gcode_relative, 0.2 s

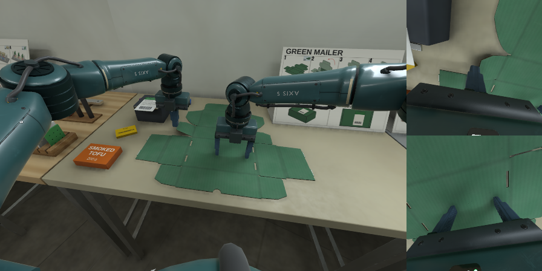R 499 -23 15, 0 0 -100, 0 -100 0, 85. L 603 196 38, 0 2 -100, 0 -100 -2, 0. Base. Head 9 38. Camera 112 13 382, 78 12 -62, 15 -99 0

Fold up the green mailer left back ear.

T1 G91 G1 X0.0 Y0.0 Z0.0 A0.0 B0.0 C0.0 S85.0
T2 G91 G1 X0.2 Y7.9 Z2.2 A-0.3 B0.2 C-0.1 S0.4
